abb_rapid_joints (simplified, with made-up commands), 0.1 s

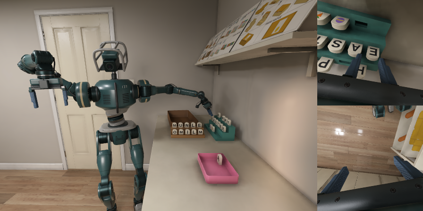R joints -14 130 33 108 -49 90 -146, 372 -303 1187, 0 0 -100, 0 100 0, 110. L joints 94 125 -103 70 -97 53 -161, 80 838 934, 17 44 -88, -94 35 0, 41. Torso joints 409. Base. Camera 1163 -30 1315, -93 30 -21, 32 95 -2
T_ROB_R: MoveAbsJ [-13.9,129.9,32.7,107.7,-49.0,90.0,-145.8], v10, fine, tool0;
T_ROB_R: g_MoveTo 110.0;
T_ROB_L: MoveAbsJ [94.0,124.8,-102.9,70.2,-97.4,53.5,-161.3], v10, fine, tool0;
T_ROB_L: g_MoveTo 40.8;
Set_torso [409.4];
Set_base [0.0,0.0,0.0];

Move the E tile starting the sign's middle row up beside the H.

T_ROB_R: MoveAbsJ [-14.0,129.8,32.5,108.0,-49.3,89.8,-145.7], v20, fine, tool0;
T_ROB_L: MoveAbsJ [94.9,124.8,-103.5,68.4,-97.1,53.3,-163.2], v100, fine, tool0;
Set_torso [411.4];
